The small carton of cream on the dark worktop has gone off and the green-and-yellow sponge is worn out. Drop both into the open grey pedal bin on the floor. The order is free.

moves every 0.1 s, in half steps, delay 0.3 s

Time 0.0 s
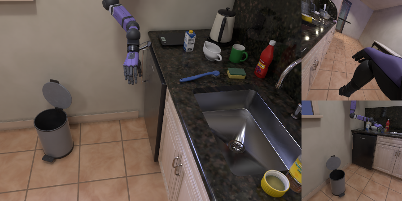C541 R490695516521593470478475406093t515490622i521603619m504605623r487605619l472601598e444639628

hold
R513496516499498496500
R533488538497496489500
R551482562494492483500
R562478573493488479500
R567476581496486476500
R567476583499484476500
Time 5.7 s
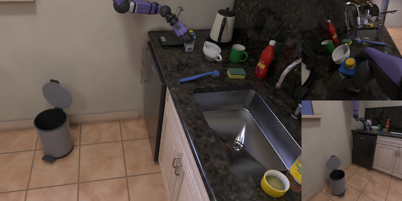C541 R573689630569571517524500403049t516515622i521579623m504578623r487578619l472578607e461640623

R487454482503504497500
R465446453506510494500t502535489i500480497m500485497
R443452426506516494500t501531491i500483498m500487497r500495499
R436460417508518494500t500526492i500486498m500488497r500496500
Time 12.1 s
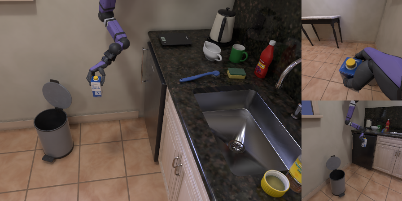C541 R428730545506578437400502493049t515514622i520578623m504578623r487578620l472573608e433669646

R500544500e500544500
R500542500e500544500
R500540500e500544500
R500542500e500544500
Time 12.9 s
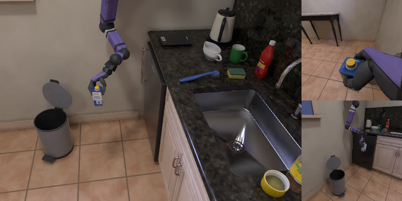C541 R428749545506578437400502493049t515514622i520578623m504578623r487578620l472573608e433687646

hold
hold
hold
hold
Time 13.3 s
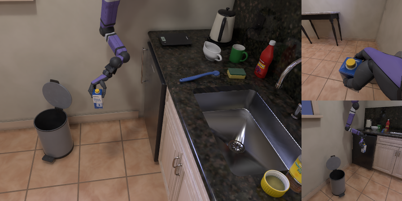C541 R428752545506578437400502493049t515514622i520578623m504578623r487578620l472573608e433692647

hold
R500504500
R500512500e500512500
R500522500e500526500
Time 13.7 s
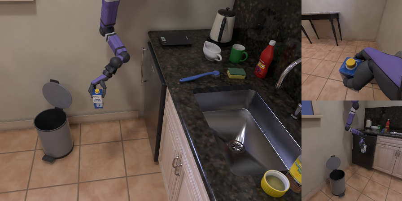C541 R428752545506578437400502493049t515514622i520578623m504578623r487578620l472573608e433692647

R500532500e500536500
R500540500e500540500
R500548500e503542500
R500550500e503542500
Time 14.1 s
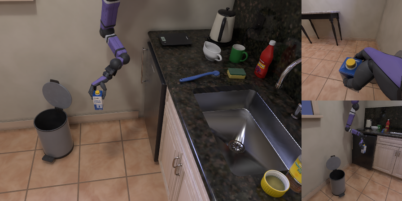C541 R428757545506578437400502493049t515514622i520578623m504578623r487578620l472573608e433697646

R500546500e500542500
R499542501e500542500
R500540500e500542500
R500542500e500542500
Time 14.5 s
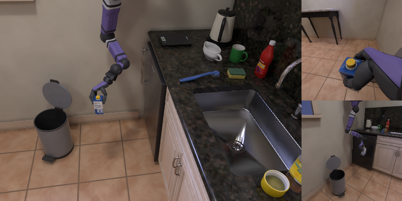C541 R429767545506578437400502493049t515514622i520578623m504578623r487578620l472573608e433705646

R500540500e500542500
R499540501e501542501
R499540501e500542500
R500542500e500542500
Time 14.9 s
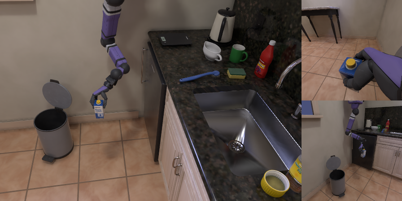C541 R429776545506578437400502493049t515514622i520578623m504578623r487578620l472573608e433714646

R500540500e500542500
R500540500e500542500
R500540500e500542500
R500540500e500542500
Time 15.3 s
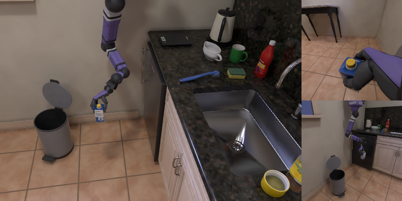C541 R429785545506578437400502493049t515514622i520578623m504578623r487578620l472573608e433723646

R500540500e500542500
R500540500e500542500
R500542500e500542500
R500542500e500542500
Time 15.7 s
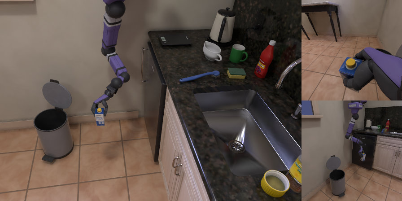C541 R429794545506578437400502493049t515514622i520578623m504578623r487578620l472573608e433732646

R500538500e500542500
R500538500e500542500
R500538500e500542500
R499534501e499542501
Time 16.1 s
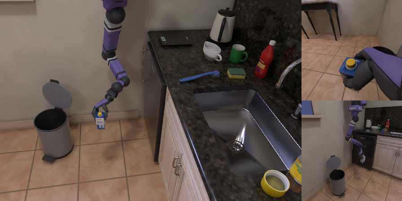C541 R429803545506578437400502493049t515514622i520578623m504578623r487578620l472573608e433741646

R500526500e499538501
R500516500e500524500
hold
Ri501487499
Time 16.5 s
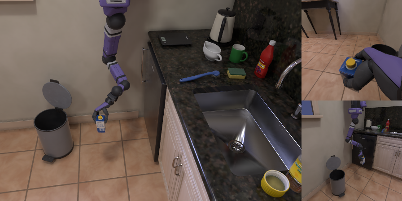C541 R428810545506578437400502494049t515514622i520578623m504578623r487578620l472573608e433750646

hold
hold
R472504506500512503500
R443508511499524504500
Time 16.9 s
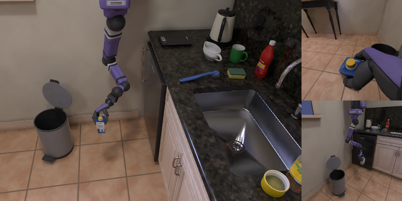C541 R429811545506578437400502493049t515514622i521578623m504578623r487578620l472573608e433751646

R421512517499532507500
R410514523500536508500t499523494i500488499
R405514524500538508500t499522494
R405512524499538507500
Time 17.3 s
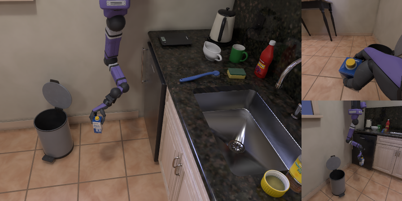C541 R418813547495577437400499508049t515514622i521578623m504578623r488578620l472573608e438752647

R405510524497540508500t500523494
R405510527499540510500
R404506526499540510500
R401504528497540508500t500524494
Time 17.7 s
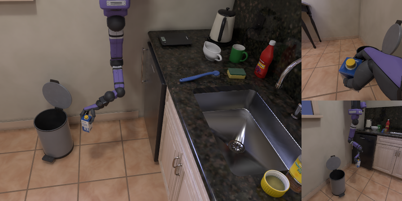C541 R398815552474576440406494534049t514514622i521578623m504578623r488578620l472573608e449754642

R400502530497540508500
R400502533497540508500t500522494
R398500534499538507500
R395500537497538506500
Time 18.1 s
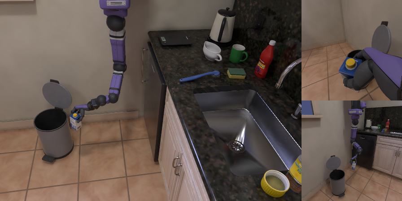C541 R376817558453573449420490559049t514514622i521578623m504578623r488578620l472573608e454757629

R397502541497538506500t501521495i500489499m500489497
R398506542497536506500
R401514545499534504500
R405524550500532500500t501524494i500488499m501488497
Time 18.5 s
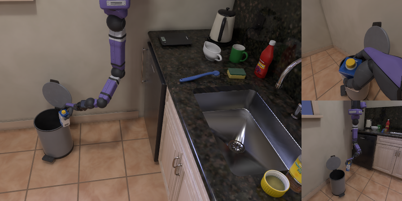C541 R354817566438569462439489579049t514514622i521578623m504578623r488578620l472573608e450757614

R412538554499528496500
R424552554497524492500
R442562555494520486500t501523494
R456566552494516483500
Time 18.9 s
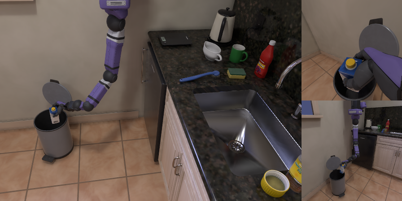C541 R334823577431569476458489590049t515514622i521578623m504578623r488578620l472573608e436754599

R472558545494512483500
R480542534494508486500
R490522518496504490500
hold
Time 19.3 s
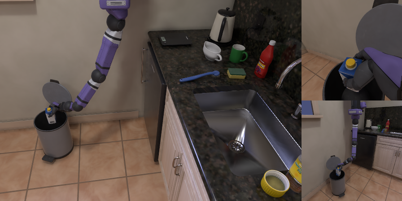C541 R324836588436574481469497595049t515514622i522578623m504578623r488578620l472573608e419747591

hold
hold
hold
hold
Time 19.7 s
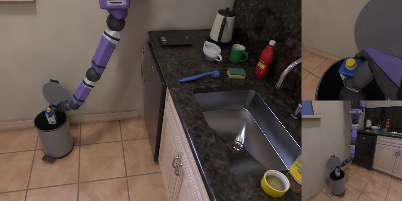C541 R323839591439577481470500595049t515514622i522578623m504578623r488578620l472573608e415745591

R499502499t500513498i500494500m500494499r500498500
Rt500501500i500499500m500499500r500499500
Rt500499500i500501500m500501500r500501500l500501500
Rt500498500i500503500m500503500r500503500l500503500
